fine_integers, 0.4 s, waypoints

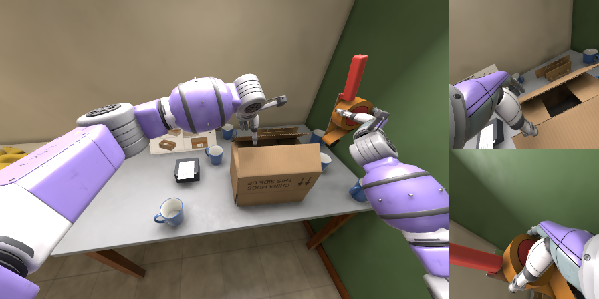R 635 -375 1193, 97 24 -2, 23 -97 -3, 96, tips 14 -10 123, 21 108 122, 4 108 125, -13 106 122. L 562 -30 1112, 4 -20 -98, -98 -21 0, 80, tips 15 1 125, 21 -94 125, 4 -94 126, -13 -95 121. Base. Head 7 41. Camera 96 11 1436, 75 10 -66, 13 -99 0
63491,-37547,119324,-21096,-2217,-20589,9600,1393,-993,12294,2123,10817,12233,416,10771,12522,-1304,10617,12199,56230,-3049,111206,23370,-18781,2417,8001,1495,79,12475,2065,-9434,12549,375,-9410,12554,-1256,-9481,12127,0,0,0,1307,7198

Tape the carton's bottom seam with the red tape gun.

63288,-36665,112207,-20831,-1564,-20295,8784,1168,896,12491,1953,8829,12719,489,8973,12655,-1088,9530,12469,56200,-2966,105880,23363,-18794,2461,8029,1506,106,12471,2061,-9454,12547,373,-9321,12543,-1259,-9511,12129,2,7,-2,1311,7199
